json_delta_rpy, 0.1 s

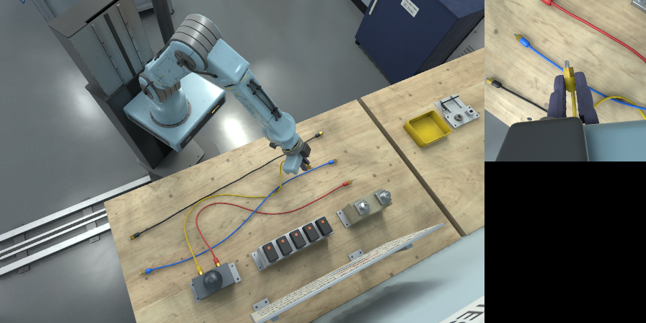R 635 58 94, 58 14 -80, 24 -97 0, 12. Camera 688 -394 975, -24 35 -91, 82 58 1

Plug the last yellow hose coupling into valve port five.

{"arm": {"position": {"x": -2.6, "y": -5.8, "z": -0.2}, "rotation": {"roll": 0.0, "pitch": 0.2, "yaw": -1.1}, "grip": 0.00}}
